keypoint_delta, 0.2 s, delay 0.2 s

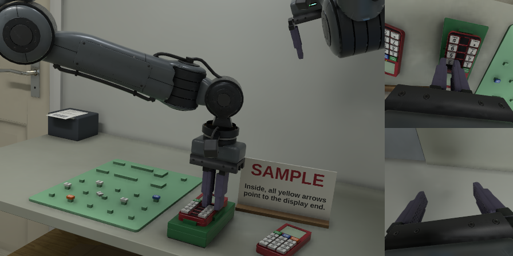R 309 43 1063, 39 91 15, -90 34 28, 94. L 69 345 820, 0 100 0, -91 -1 41, 14. Base. Camera 406, 2 24 97, 100 -8 0

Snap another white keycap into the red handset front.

R500500500 L500500500486500506514501494 B500500500
